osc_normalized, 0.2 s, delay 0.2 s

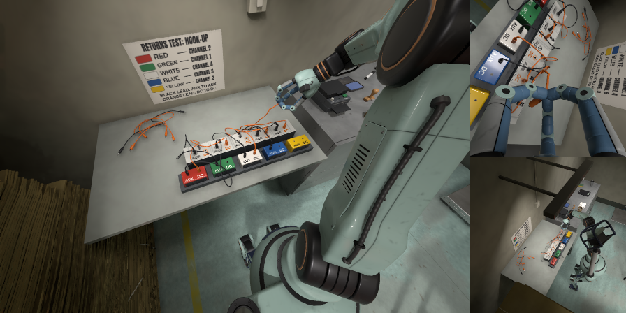R 458 -126 1101, 23 63 -74, 95 3 32, 0, tips 0 -9 133, 3 3 134, -7 4 133. Base. Camera 39 189 1503, 51 -17 -85, -31 -95 0

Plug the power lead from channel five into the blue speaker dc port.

[-0.099, -0.003, -0.026, 0.127, -0.018, -0.186, 0.83, 0.000, 0.000, 0.000, 0.000, 0.000, 0.000, 0.000, 0.000, 0.000, 0.000, 0.000, 0.000]
